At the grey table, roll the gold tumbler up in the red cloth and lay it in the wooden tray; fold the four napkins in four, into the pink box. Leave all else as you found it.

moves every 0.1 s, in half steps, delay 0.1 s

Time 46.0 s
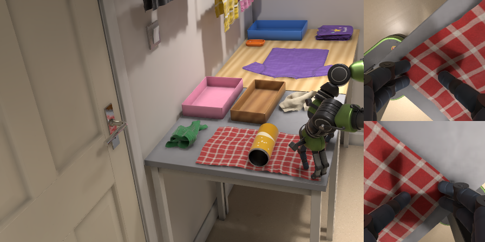C528 R593706587500600500593500537034t500474646i512525647m488525647e690627575 L575707542500600500462500593035t500526645i512474646m488474647e640627468

R497506497t500506500i500495500m500495500 L499506504t500495500i500504500m500505500
R497504497500500500500t500506500i500495500m500495500 L499504504t500495500i500504500m500505500
R497506497t500506500i500495500m500495500 L499504504t500495500i500504500
R497506497t500506500i500495500m500495500 L499504504t500495500i500504500m500504500
R497506497t500506500i500495500m500495500 L499506504t500495500i500504500m500504500
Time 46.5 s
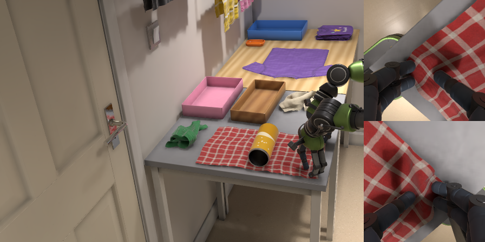C528 R592706586499600500593501538020t500480646i512517647m488518647e689627575 L574706544500600500462500593022t500520645i512481646m488482646e640627469

R499506499t500501500i500495500m500495500 L499506504t500495500i500504500m500504500
R499506499i500495500m500495500 L499504504t500495500i500504500m500504500
R497506497i500495500m500495500 L499504504t500495500i500504500m500504500
Rt500499500i500495500m500495500 L499506504t500495500i500504500m500504500
R497504497i500495500m500495500 L500506503t500495500i500504500m500504500
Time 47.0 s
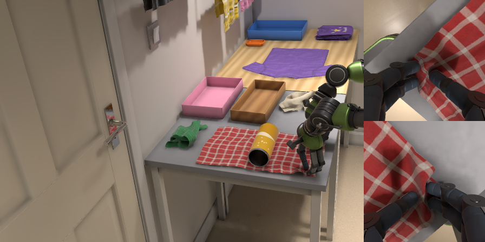C528 R590706586499600500593501537009t500484645i512510646m488510646e688628576 L574706545500600500463500593010t500514645i512486646m488487646e639627470

Ri500495500m500495500 Lt500495500i500504500m500504500
R499506499i500496500m500496500 L501506499t500495500i500504500m500504500
Ri500496500m500496500 Lt500495500i500504500m500504500
Ri500496500m500496500 Lt500498500i500505500m500504500
R503504500t500504499i500497499m500498499 Lt500501500i500505500m500505500
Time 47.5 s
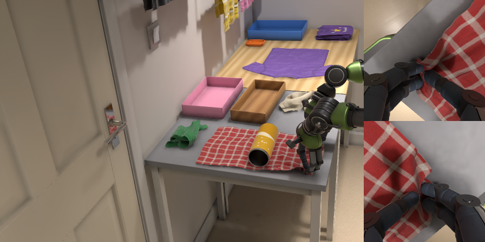C528 R590707586499600500593501537002t500484645i512503646m488503646e688628576 L573706546500600500462499593000t500508645i512491646m488492646e638627470

Rt500515494i500491495m500491495 Li500505500m500505500
Rt500523489i500485491m500485491 Li500505500m500505500
Rt500524487i500483490m500483490 L503504497i500505500m500505500
Ri500484491 Lt500495498i500503498m500503498
Rm500485492 L501506499t500484493i500510495m500510495
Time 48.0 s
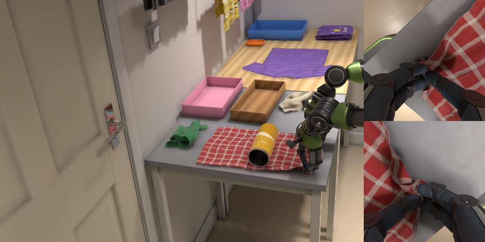C528 R590707586500600500593500538000t500487644i512500645m488499644e688628576 L574706546500600500462500593000t500510646i512496647m488497647e638627470

Lt500475486i500517490m500517490
Lt500474485i500520489m500520489
L503504497m500519489
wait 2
R500498500 L501500499
R499492501 L500494500
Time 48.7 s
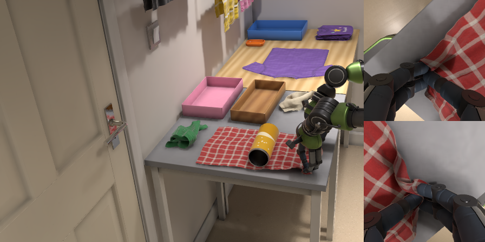C528 R590707586500600500593500537000t500488644i512499644m488499644e688628576 L573707546500600500462500593000t500507645i512497646m488499646e638627470

R496484502 L497486500
R493478502t500522489 L496480502
R493474502 L493476502
R493474502 L493474502
R494474503 L493474502
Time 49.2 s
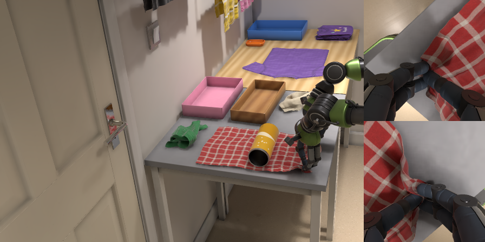C528 R589703586500600500593500537000t500488644i512499644m488499644e687628576 L572703546500600500462500593000t500507645i512497646m488499646e638627470

R494476503 L494476503
R496480502 L494478503
R497484500 L497484503
L499490501
R500494500
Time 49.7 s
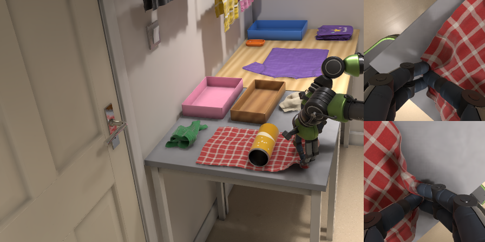C528 R587699587500600500593500537000t500488644i512499644m488499644e687628576 L571699547500600500462500593000t500507645i512497646m488499646e638627471

hold
L501498499
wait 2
R499496501 L499496501
R497490506499498499500 L494490503
R493482510498498496500 L489482503500498497500
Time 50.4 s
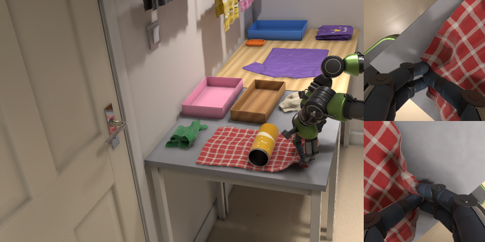C528 R587698587500600500593500538000t500488644i512499644m488499644e687628576 L571698547500600500462500593000t500507645i512497646m488499646e638627471

R491478516 L485476505498498496500
R484472521497500494500 L479470508498498493500
R481468524498500493500 L475466510497500492500
R476464524497500492500 L471464511497500492500
R474464522498500490500 L468464511497500492500
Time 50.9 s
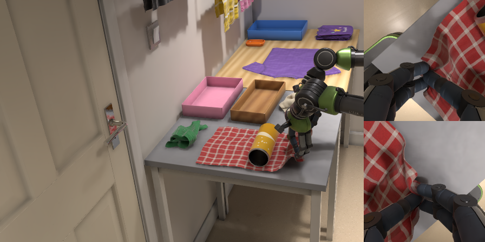C528 R584693591504600498592497538000t500488644i512499645m488499644e682628577 L566692549504600499462503592000t500507645i512497646m488499646e634628474

R471464520497500489500 L468464511495500490500
R471464517497500489500 L468464511495500490500
R471464517497500489500 L468464509495500490500
R471464517497500489500 L466466507495500490500
R470466518497500489500 L465466509494500489500
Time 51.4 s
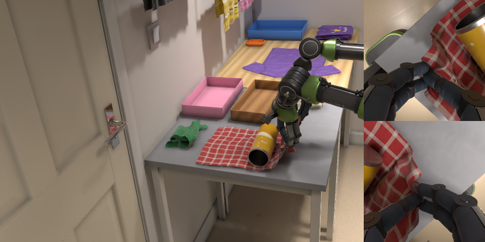C528 R577685595512599495592491539000t500488644i512499645m488499644e671628580 L559684552512599496462508592000t500507644i512497646m488500645e626628482

R467468519495500487500 L464468510495500487500
R464472519495500487500 L461474510495500487500
R460478520495500487500 L457480509494500486500
R459486522494500486500 L455488511494500486500
R457494523495500485500 L452494511494500486500
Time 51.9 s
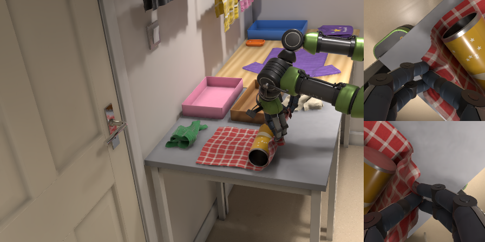C528 R569679599521597492591484539000t500488644i512499645m488498644e657625584 L550679554522597492463515592000t500506644i512497646m488502644e615627490

R456498522495500485500 L453500514494500486500
R456502522495500485500 L453502514492500485500
R456502525495500485500 L451502512492500485500
R456504525495500485500 L451502512492500485500
R457504523495500485500 L453506514492500488500
